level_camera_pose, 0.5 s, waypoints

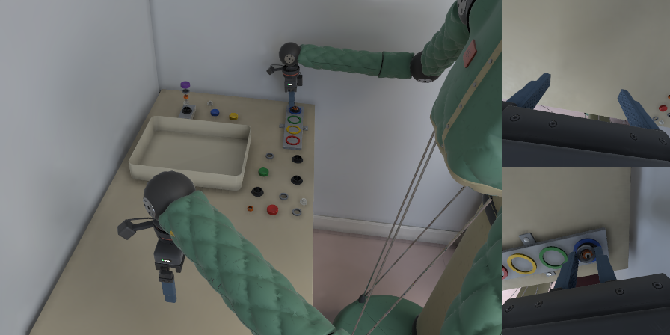R 210 946 1519, 13 99 -2, 12 0 99, 28. L -114 727 516, 0 100 0, 12 0 99, 110. Base. Camera 1803, 3 65 76, 100 -4 0
R553736630513599498512500599028 L472682379500600500512500599110 B500500500

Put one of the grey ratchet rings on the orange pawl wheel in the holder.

R554738630513599498512500599015
